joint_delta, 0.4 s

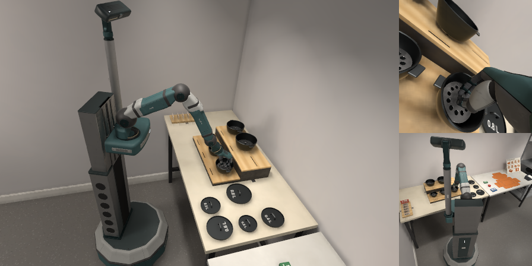R joints -8 54 100 -11 -1, 648 100 72, 0 -1 -100, 99 16 0, 3, tips 15 37 124, 24 56 125, 6 53 125. Torso joints 753. Base. Camera 538 -1120 1151, -5 82 -57, 99 11 7

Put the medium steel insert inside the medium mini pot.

R500512494492500497t500502500i500499500m500499500 B500500500
